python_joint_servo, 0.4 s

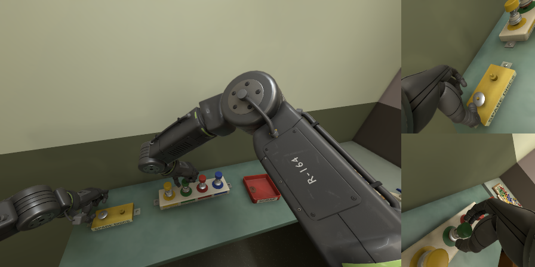R joints 115 -1 -137 88 102 -79 148, 519 -71 846, -1 0 -100, 30 -95 0, 40, tips 12 13 104, 20 65 106, 5 66 105, -9 34 55, -18 33 50. L joints 84 65 -101 117 56 -46 42, 504 218 817, 0 0 -100, -92 40 0, 23, tips 13 -14 90, 14 -64 92, 5 -37 62, -8 -34 55, -18 -33 50. Torso joints 628. Base. Camera 140 -22 1317, 79 -22 -56, -27 -96 0
right.servo_j([2.016, -0.023, -2.386, 1.544, 1.777, -1.385, 2.590])
right.gripper.move(0.040)
right.move_thumb(0.012, 0.013, 0.104)
right.move_index(0.020, 0.065, 0.106)
right.move_middle(0.005, 0.066, 0.105)
right.move_ring(-0.009, 0.034, 0.055)
right.move_little(-0.018, 0.033, 0.050)
left.servo_j([1.469, 1.131, -1.762, 2.034, 0.975, -0.804, 0.732])
left.gripper.move(0.023)
left.move_thumb(0.013, -0.014, 0.090)
left.move_index(0.014, -0.064, 0.092)
left.move_middle(0.005, -0.037, 0.062)
left.move_ring(-0.008, -0.034, 0.055)
left.move_little(-0.018, -0.033, 0.050)
torso.move(0.628)
base.move(0.000, 0.000, 0.000)

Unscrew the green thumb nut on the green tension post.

right.servo_j([2.014, -0.023, -2.386, 1.545, 1.774, -1.382, 2.591])
right.gripper.move(0.031)
right.move_thumb(0.012, 0.018, 0.104)
right.move_index(0.020, 0.059, 0.106)
right.move_middle(0.005, 0.061, 0.105)
right.move_ring(-0.009, 0.034, 0.056)
left.gripper.move(0.024)
left.move_thumb(0.013, -0.014, 0.091)
left.move_index(0.013, -0.064, 0.092)
